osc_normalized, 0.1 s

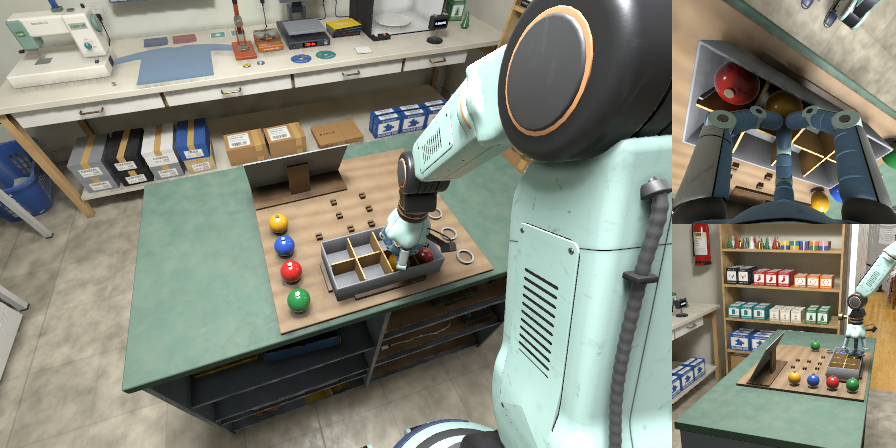R 392 -77 935, -1 0 -100, -2 100 0, 4, tips 0 -10 133, 9 6 133, -8 5 132. Base. Camera 46 187 1536, 62 -19 -76, -30 -95 0

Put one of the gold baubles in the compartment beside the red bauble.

[-0.002, 0.000, -0.007, 0.000, 0.000, 0.000, 1.00, 0.000, 0.000, 0.000, 0.000, 0.000, 0.000, 0.000, 0.000, 0.000, 0.000, 0.000, 0.000]
